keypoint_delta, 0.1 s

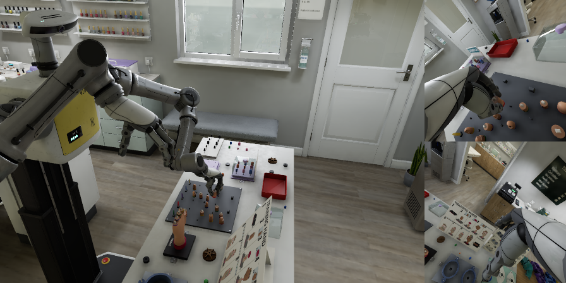R -155 378 609, 0 100 0, 97 0 -24, 104, tips 9 -10 133, 25 112 135, 7 113 135, -11 113 131. L 19 878 1082, 1 100 0, -73 0 -68, 14, tips 16 -36 134, 26 -65 136, 7 -67 135, -11 -45 64. Base. Camera 951, 1 49 87, 100 -1 0

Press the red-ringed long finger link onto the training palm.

R500500500500500500500500500 L474476462507500512492500487t501494498i499502498m500503498r500501501 B500500500
